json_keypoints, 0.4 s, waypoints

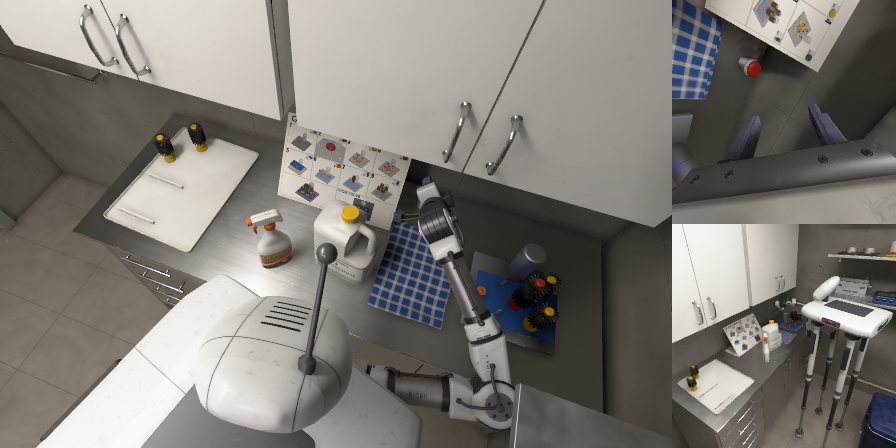R 775 10 314, 78 29 -55, 20 72 67, 66. Base. Camera 114 -109 1124, 45 28 -85, 57 -82 3
{"arm": {"points": [680.4, -25.3, 379.3, 766.0, -21.4, 284.9, 783.0, 40.6, 342.3]}, "base": [0.0, 0.0, 0.000]}

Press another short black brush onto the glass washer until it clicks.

{"arm": {"points": [680.2, -24.6, 379.8, 765.6, -20.9, 285.3, 782.8, 41.2, 342.5]}, "base": [-3.9, 39.9, 0.026]}
